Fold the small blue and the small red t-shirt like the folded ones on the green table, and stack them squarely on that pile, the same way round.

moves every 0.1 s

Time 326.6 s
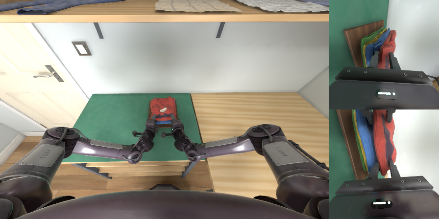C550 R512651359480527594500404527030e590589290 L484651358515527595499404528030e409591287 E500550

R501499488 L500500488
R501500487 L501499487
R500500485 L501499484
R500499482499500500500 L501499482499500500500e498506494
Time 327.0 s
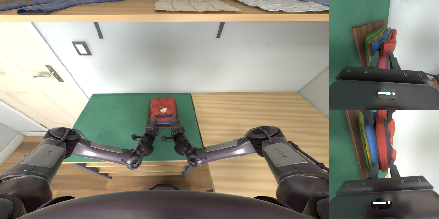C550 R512650353480527594499404528030e590590289 L484650352515528595499404528030e410591287 E500550

R500498480498500500500e506505493 L500498480498500500500e494509489
R501497477497500500500e508506491 L500497478497500500500e492510486
R501495475496500500500e510505489 L500495476496500500500e491508486
R502491475494500500500e514503487 L499491474494500500500
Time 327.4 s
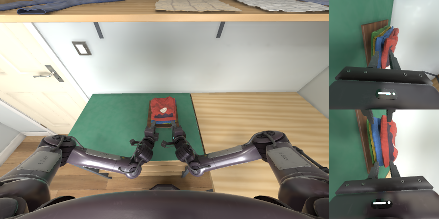C550 R513649345480532593499405532030e593592285 L484649344515532594499405533030e406595282 E500550

R504489475492500499500 L497489474492500500500e486499489
R506486477491500499500 L495487477492500500500e483498486
R506485482492500500500 L494486482492500500500e483494489
R504491490 L497490490
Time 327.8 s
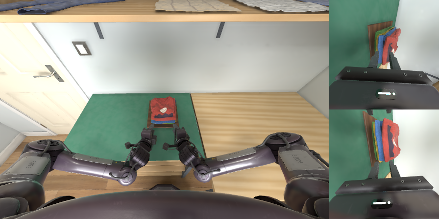C550 R515644335480544588499410544030e601589282 L482644334515544589499410544030e399593277 E500550

R501497497499500500500
hold
hold
hold
R500499498 L500499498
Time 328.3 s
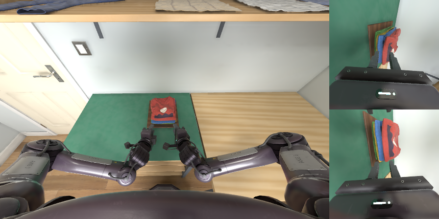C550 R515643335480545587499411545030e601589282 L482643334515544588499411545030e399593276 E500550

R500499498 L500499498
R500499498
hold
hold
R499496502501500500497 L500496502501500500497
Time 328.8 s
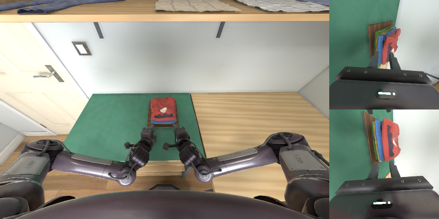C550 R515643335480544587499411545030e601589282 L482643334515544588499411545030e399593277 E500550

R498493506502500500494 L501493506502500500494
R498491509503500500500 L502491510503500500500
R497490511504500501490 L502490512504500500490
R497489513505499501500 L503489513504501499500
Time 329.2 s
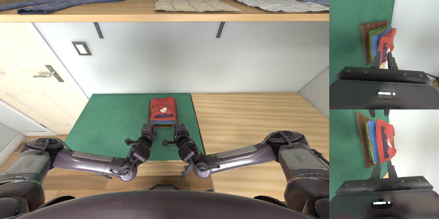C550 R514639339480540589499409541019e601588283 L483639339515540590499409540020e399592278 E500550

R497489514505499500495 L503489514505501499494
R497489516505500500500 L502490516506500500500
R496491518506500500495 L503491518506501500496
R496494520506499500500 L503494520505501500500
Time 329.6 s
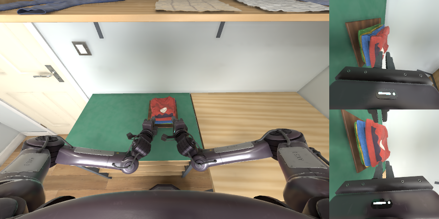C550 R512635348479532592499405533009e599587285 L484635347516532593499406533009e400591279 E500550

R496496521506499501500e494497507 L502496521506500500500e505497508
R496498524506500501500 L503498524506500500500
R496500527505500500500 L503500527505500500500
R496501526505500500500 L503500527505500500500
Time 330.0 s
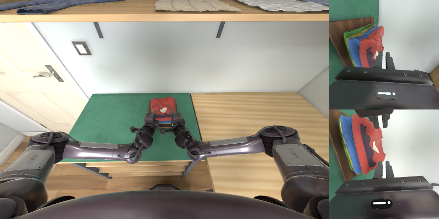C550 R511635359478524595499403525009e596587287 L485635359516524596499403525009e403591282 E500550

R496502524506500500491 L503502524506500501491
R497503519505500500500 L502503519506500500500
R499505513505500500500 L501505513505500500500
R499510507504500500500 L501510507
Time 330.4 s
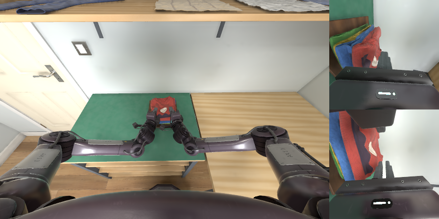C550 R509637367478517596500402518009e591589289 L486637366516517597499402517000e407593284 E500550

R500515504503500500500e488507502 L500515504503500500500e510505502
R500518502502500500500 L500518502
R500518501502500500500 L500519501502500500500
R500517499 L500517499
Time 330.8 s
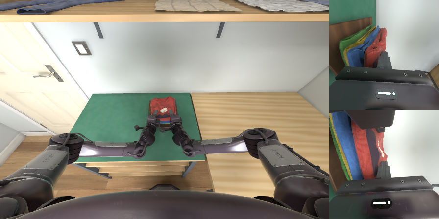C550 R509645369478513597500401514000e587593288 L486646368516514598499401514000e412596284 E500550

R500514498 L500513498
R500511499 L500511498
R500509499 L500509499
R500505499 L500505499
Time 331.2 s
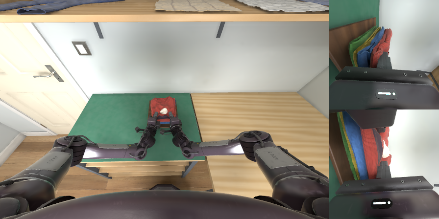C550 R509650369478513597500401514000e584597288 L486650368516513598499401514000e414599283 E500550

hold
hold
R500498499 L500499499
R500494499 L500494499
R500488499499500500500 L500488499499500500500
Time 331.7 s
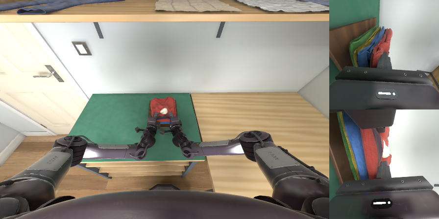C550 R509650369478514597500401514000e584596287 L486650368516514598499401514000e414599283 E500550

R500483498 L500483499
R500479498499500500500e510487505 L500479498499500500500e490488505
R500476497497500500500 L500476497497500500500
R500474495495500500500 L500475495495500500500
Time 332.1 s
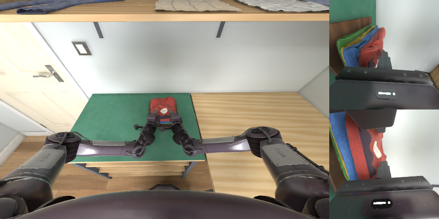C550 R509641368478517596499401517000e589591289 L486641367516517597499401517000e409594284 E500550

R500476491494500500500 L500476491494500500500
R500479488493500500500 L500478488493500500500
R500483487493500500500 L500483486493500500500
R501487485493500500500 L501487486493500500500
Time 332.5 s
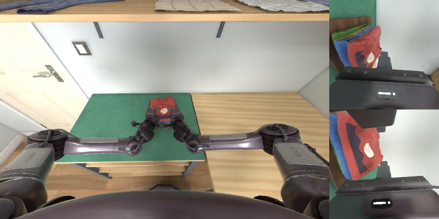C550 R509632364479527594499404527000e596585288 L486632363516527595499404527000e402589283 E500550

R501492486494500500500 L501492487494500500500
R500495489496500500500e507493498 L500495488496500500500
R500498493 L500497492498500499500
R500499497499500500500
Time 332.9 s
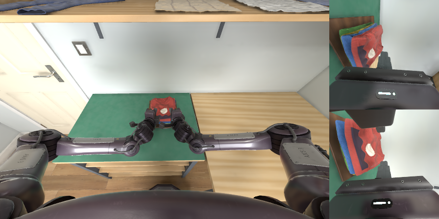C550 R510630359479533592499406534000e600583287 L486630359516533593499406534000e399587282 E500550

hold
hold
hold
hold
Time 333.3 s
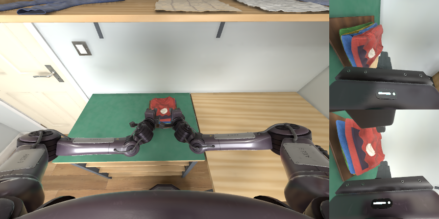C550 R510630359479534592499406534000e600583287 L486630359516533593499406534000e399587282 E500550

R500499503499500500500 L500499503498500500500
R501499508497500499500 L499499508496500500500
R501499512495500499500 L498499512495499501500
R501499514494501500500 L498500514495499501500
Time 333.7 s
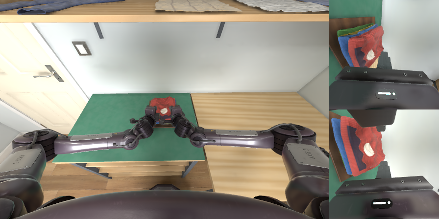C550 R510630363479538590499408538000e601583286 L486630362516538591499408538000e398586281 E500550

R502500516494501500500 L498500516494500500500e498499499
R502500517493500499500 L497500518493500500500
R502500519492500499500 L497499519492499500500
R502501520491501499500 L497501520491499500500
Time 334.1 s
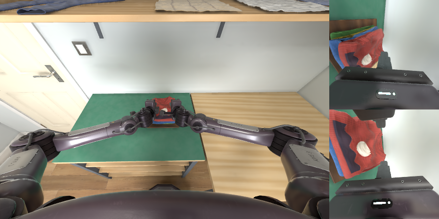C550 R511630372481549585498413549000e601584285 L484630372514548586498413549000e398587281 E500550

R502501522491501499500 L497501521491499501500
R502502523491501499500 L496502523491499501500
R502504525491501499500 L497505525490500501500
R502507527490501499500 L497507527490500500500
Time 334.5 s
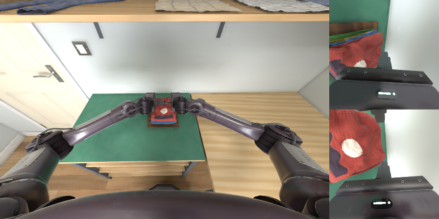C550 R512631382483559579499419559000e594587288 L483631382513559580498420559000e405591283 E500550

R502510525490500499500e476499516 L497510525491499500500
R502513521491500499500 L497513521491499501500
R501515514494500499500 L499515513493500501500
R500517506496500500500 L500516505496500500500
